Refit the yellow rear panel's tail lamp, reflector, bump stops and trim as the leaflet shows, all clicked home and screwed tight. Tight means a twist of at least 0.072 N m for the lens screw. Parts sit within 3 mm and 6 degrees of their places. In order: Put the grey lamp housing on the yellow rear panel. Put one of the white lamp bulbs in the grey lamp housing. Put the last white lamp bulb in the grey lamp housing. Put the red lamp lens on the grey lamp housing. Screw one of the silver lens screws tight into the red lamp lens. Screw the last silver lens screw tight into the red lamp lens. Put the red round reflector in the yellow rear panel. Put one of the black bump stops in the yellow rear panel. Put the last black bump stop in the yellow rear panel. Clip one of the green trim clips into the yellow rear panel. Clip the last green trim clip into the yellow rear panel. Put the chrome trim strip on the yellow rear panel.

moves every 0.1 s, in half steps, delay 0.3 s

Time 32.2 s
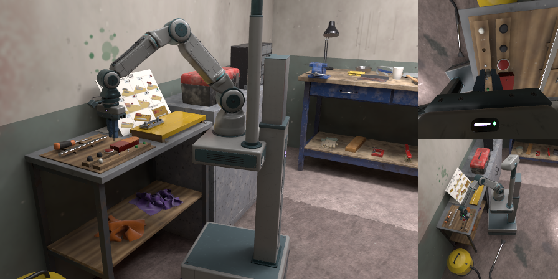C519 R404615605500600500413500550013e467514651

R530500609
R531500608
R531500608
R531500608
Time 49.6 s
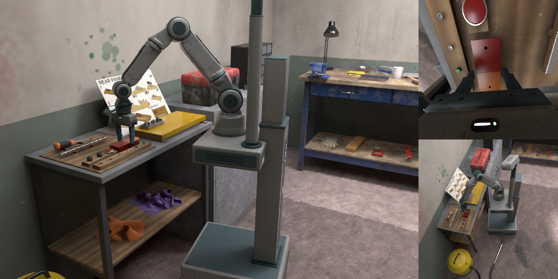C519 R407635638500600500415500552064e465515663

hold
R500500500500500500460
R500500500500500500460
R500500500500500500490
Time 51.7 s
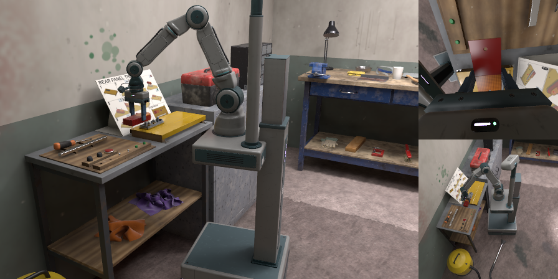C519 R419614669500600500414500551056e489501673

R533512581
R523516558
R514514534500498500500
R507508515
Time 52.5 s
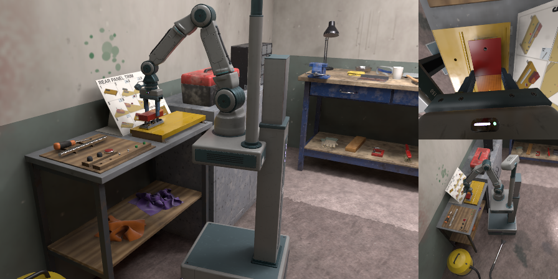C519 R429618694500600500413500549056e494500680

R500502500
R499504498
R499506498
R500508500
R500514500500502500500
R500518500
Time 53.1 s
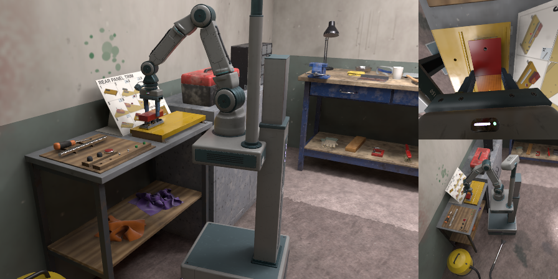C519 R429618694500600500413500549056e494501680

R500522500
R500522500
R500522500
R500518500
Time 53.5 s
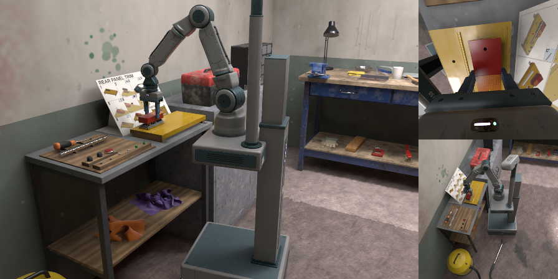C519 R429621694500600500413500550056e492501681

R500514500
R500508500
hold
hold
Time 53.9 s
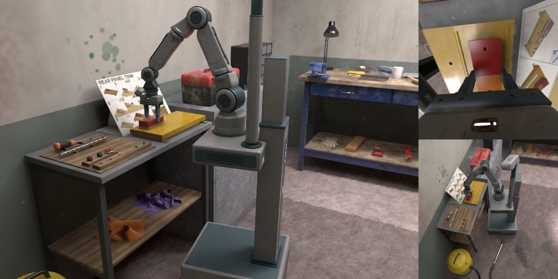C519 R429626694500600500413500550056e489503682

R500508500500500500512
hold
hold
hold
R500488500
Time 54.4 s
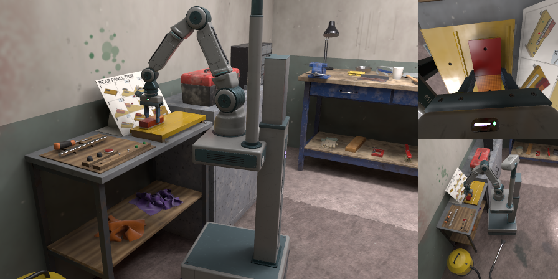C519 R429627694500600500413500550068e488503683

R500470500
R500462497
R499466493500498500500
R496474478500492500500
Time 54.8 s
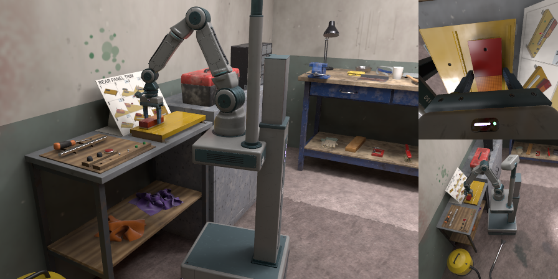C519 R429625694500600500413500550068e490502682

R488474456500486500500
R484478431500482500460
R480488409500476500460
R479496399500474500470
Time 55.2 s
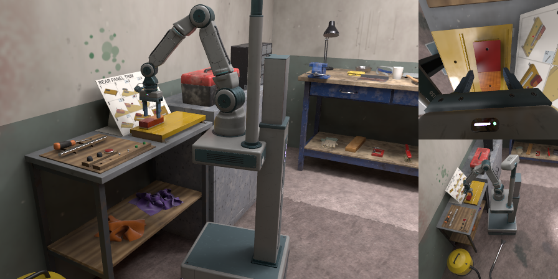C519 R429619690500600500411500546068e494500679

R477500396500474500500
R477500396500472500500
R478500398500472500500
R478500398500474500500
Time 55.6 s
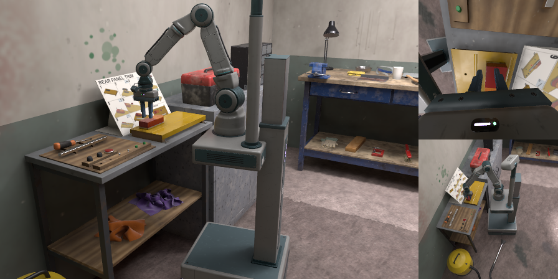C519 R425616674500600500405500533020e493500675

R477500396500474500500
R477500396499472498500
R477500396497472500500
R479506402498474501500
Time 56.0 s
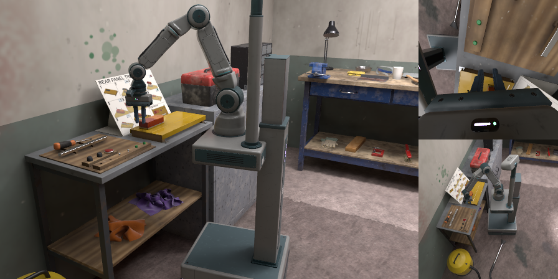C519 R420616649500600501401500511020e485503669

R482518412500474500500
R484534428500476500500
R487550444498478501500
R490550462498482501500
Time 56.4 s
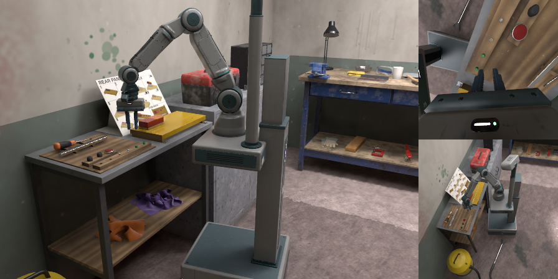C519 R416617630500600500400500493020e479506664

R494540477498488501500
R497524490500494500500
R500510497500496500500
hold
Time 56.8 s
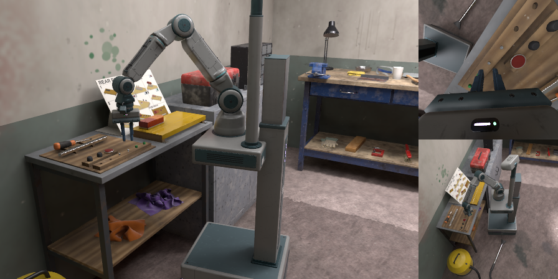C519 R414627616501600500403501476020e467513659

hold
hold
hold
R502506499
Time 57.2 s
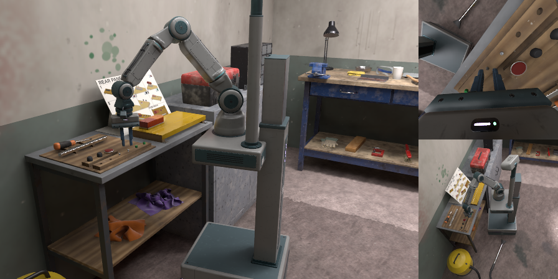C519 R413629615500600500404500474020e466514659

R503514498
R503518498
R503518500
R501516502
R498516501
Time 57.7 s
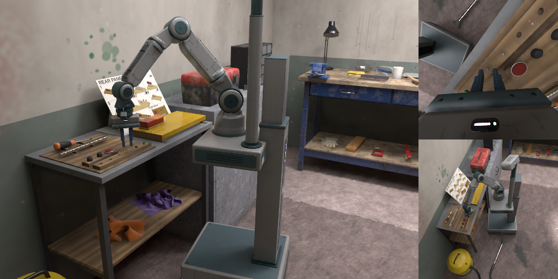C519 R414630615500600500404500474020e466514658

R500510500
R500504500
hold
R500500500500500500480
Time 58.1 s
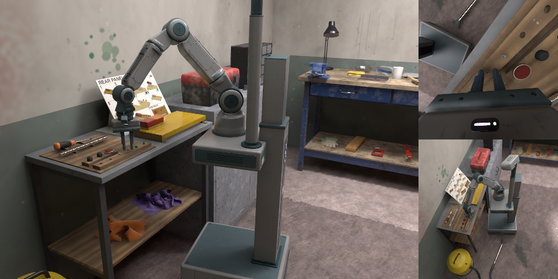C519 R414634615500600500404500474020e464516658

hold
hold
hold
R500498500
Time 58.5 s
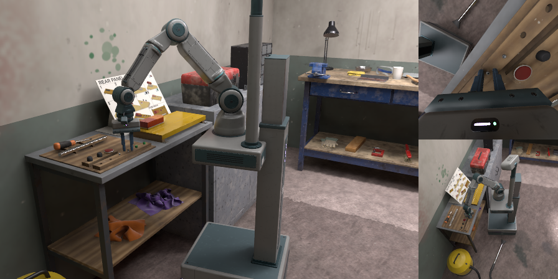C519 R414635615500600500404500474008e464516657

R500482500
R500464500
R501460504
R501466507500496500500
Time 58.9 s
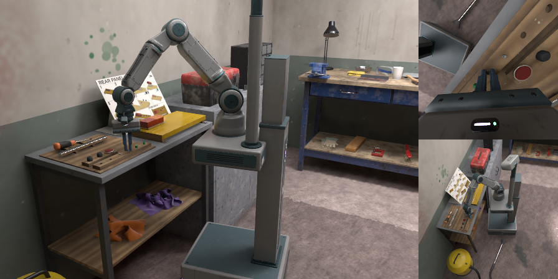C519 R414634615501600500404501474008e464516657

R502454516500490500500
R505436526500482500500
R507428545500476500500
R509436559500472500500
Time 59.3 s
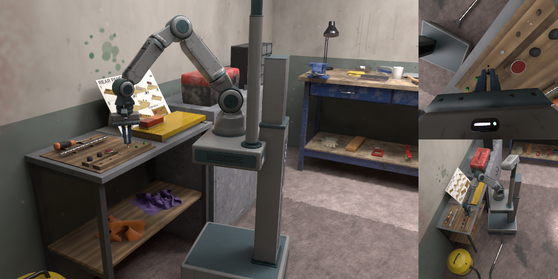C519 R414626616500600500404500472008e468513659

R511456575500470500500
R514476589500468497500
R514492599500468497500
R514498601500470500500
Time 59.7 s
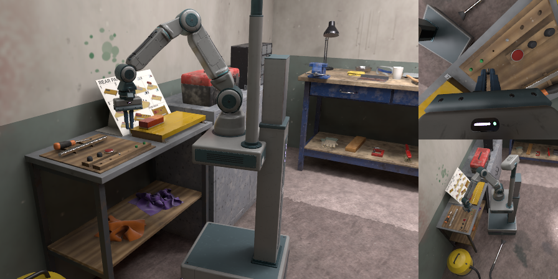C519 R416611629499600500412499452008e480505668

R515500603500470500500
R516500604500470500500
R513500604500468500500
R515500603500468500500
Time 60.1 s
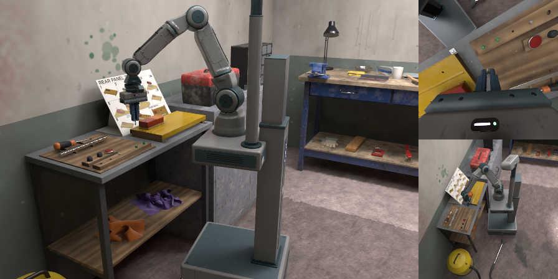C519 R418610647500600500423500436008e485503674

R514504596502472499500
R513508584502474499500
R508510562500480500500
R507508541500488500500
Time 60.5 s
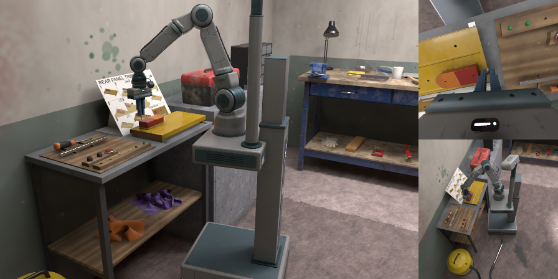C519 R421610669500600499440500420008e492501680

R502504519500494500500
R499502506
hold
R500500500
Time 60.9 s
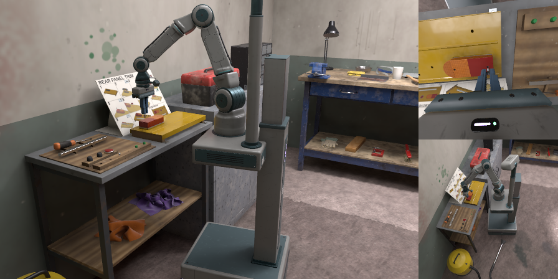C519 R422612681500600500451500413008e494501685

hold
R500508500
R500516497
R500516497
R500510500
R500510500
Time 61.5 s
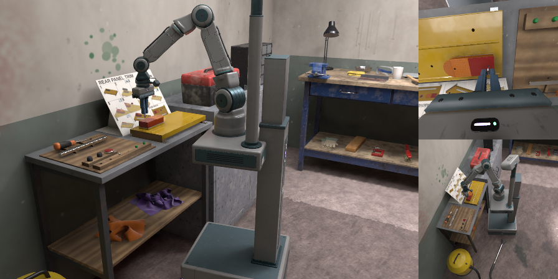C519 R422613681500600500451500413008e492502686

R500512500
R500516500
R500516500
R500518500
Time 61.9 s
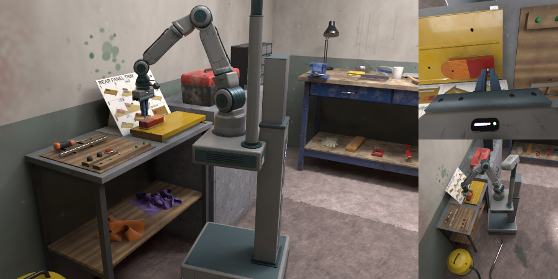C519 R422616681500600500451500413008e491503687

R500518500501500502500
R500514500
R498508501
R497508500
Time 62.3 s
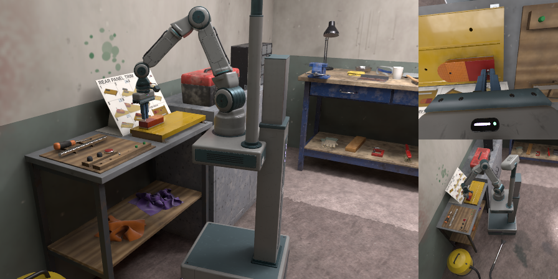C519 R422619681500600500451500413008e489504688

hold
hold
R497508500500546500500
R497508500500592500500
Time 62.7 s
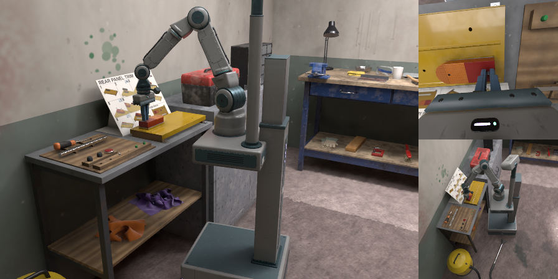C519 R422621681500600500451500413008e489504688

R497508500500612500500
R497508500500614500500
R499508498500614500500
R499508498500614500500
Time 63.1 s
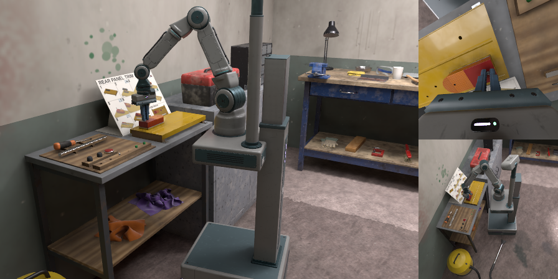C519 R422621681500600500420500440008e488504686

R499508498500614500500
R499506498500616500500
R499506498500616500500
R499506498500614500500
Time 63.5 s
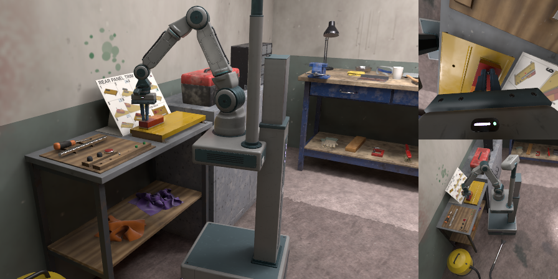C519 R422621681500600500402500519008e488503680

R499506498500614500500
R499506498500614500500
R499506498500614500500
R499506498500614500500
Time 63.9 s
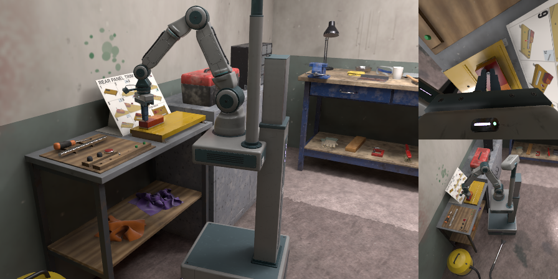C519 R422621681500600500457500591008e487502675

R500506497500614500500
R500506497500616500500
R500506497499616498500
R499506496499614498500
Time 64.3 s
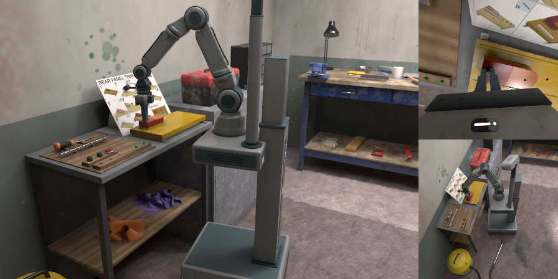C519 R422621681500600500528500596008e487502672

R499506496500614500500
R499506496500614500500
R499506496500614500500
R499506496500614500500
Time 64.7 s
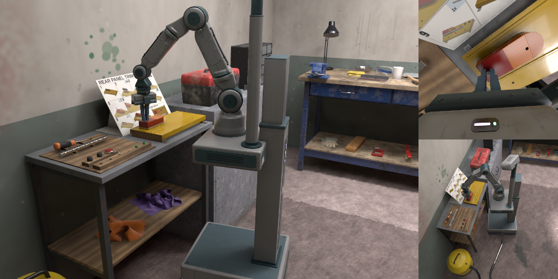C519 R422621682500600500594500534008e486502667

R499506496500614500500
R499506496498616501500e489506470
R499506496498616501500
R498506497500606500500
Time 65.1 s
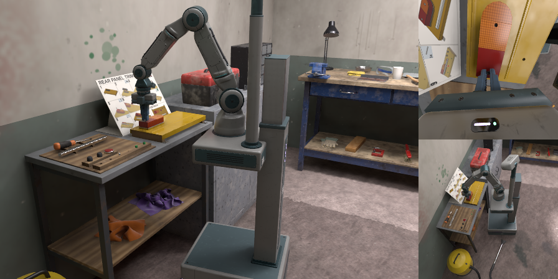C519 R422621682500600501588500453008e485503663

R498506497499568498500
hold
hold
hold
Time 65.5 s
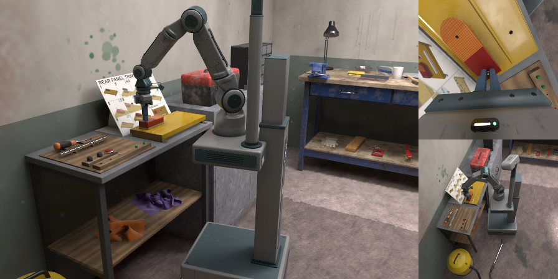C519 R422621682500600501540501408008e484503658

R498506497500500500510
R498506497500500500506
hold
R500502500
hold
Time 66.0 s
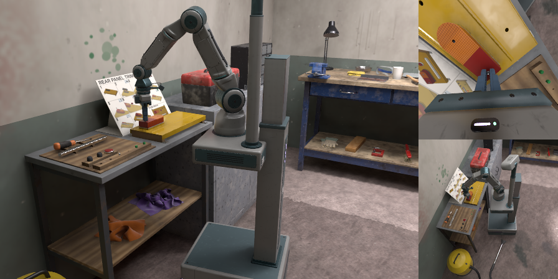C519 R422621682500600501536500407012e484503657

hold
R500502500498476501500
R500502500498432501500
R500500500500398500500
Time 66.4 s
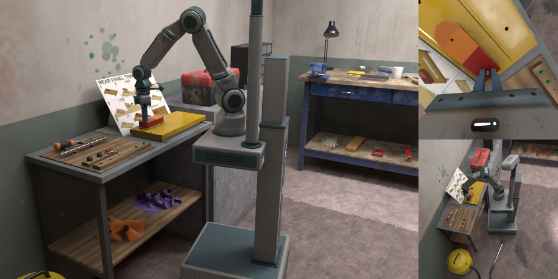C519 R422621681500600500536500407014e483504657

R499500498500388500500
R499500498498386501500
R500500500498386501500
R500500500500386500500
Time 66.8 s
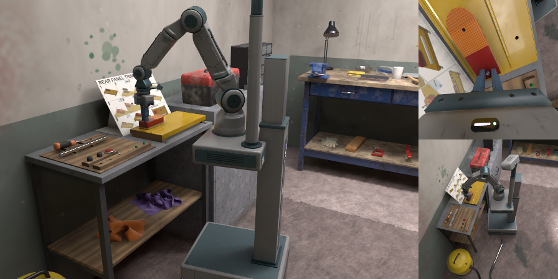C519 R422621681500600501578500437014e484503661

R500500500500388500500
R500500500500388500500
R501500502500386500500
R500500500500386500500
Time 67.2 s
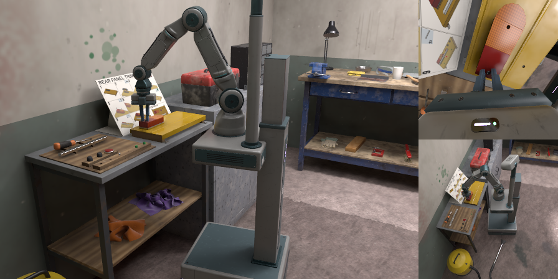C519 R422621681500600500600500506014e485503665

R500500500500388500500
R500500500500388500500
R500500500499386498500
R500500500499386498500
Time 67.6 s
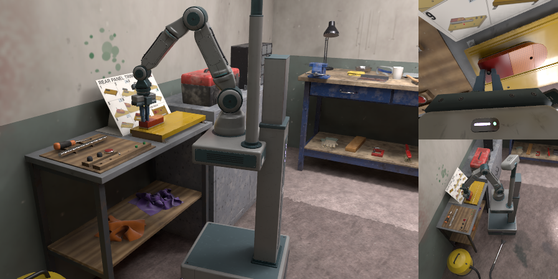C519 R422622681500600500563500578014e486502669

R500500503500388500500
R501500502500388500500
R500500500500388500500
R500500500500386500500
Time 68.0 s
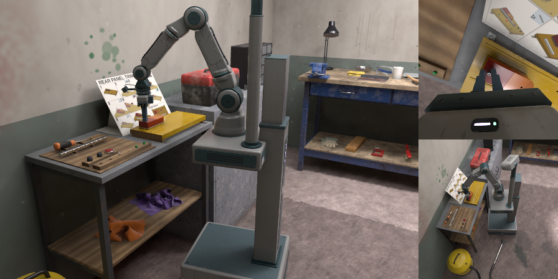C519 R422622681500600500485500599014e486502673

R500500500500386500500
R501500502499388498500
R500502500499388498500
R500500500498386501500
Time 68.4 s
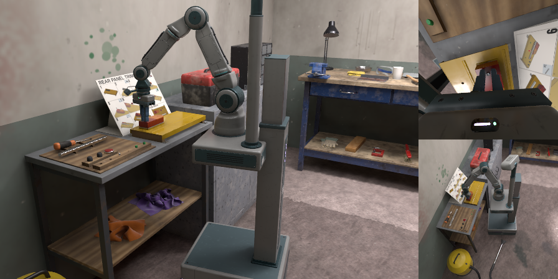C519 R422621681500600500411500547014e487503678

R500500500498386501500
R500500500500388500500
R500502500500388500500
R500500500500412500500
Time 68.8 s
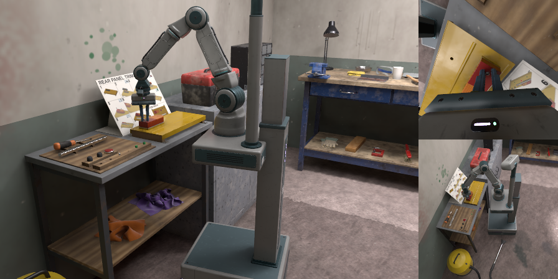C519 R422621681500600500403500476014e487503682

R501500502500456500500
R500500500
hold
R500500500500500500487
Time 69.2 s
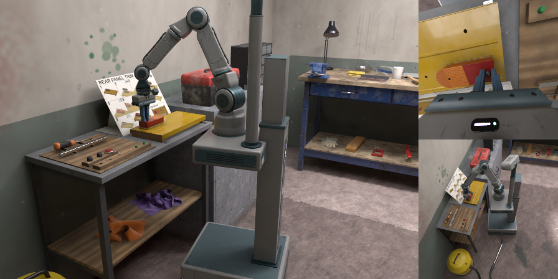C519 R422621681500600500450500413014e488504687

hold
hold
hold
R499500498500526500500
